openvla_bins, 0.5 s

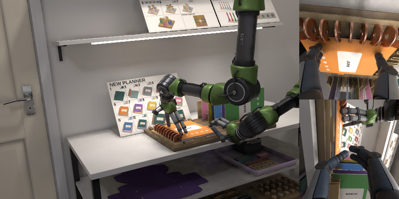R 280 119 1430, -60 -16 79, -21 -91 -35, 1, tips 0 -10 144, 12 8 146, -12 9 145. L 121 131 1528, 32 90 28, -39 -15 91, 126, tips 0 75 145, 12 -72 148, -12 -74 146. Base. Camera 1295, -8 -98 -21

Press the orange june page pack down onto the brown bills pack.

131 68 118 181 82 121 15 128 125 129 128 130 129 128 130 129 170 124 146 128 160 133 255 128 129 129 128 125 126 128 128 128 128 128 128
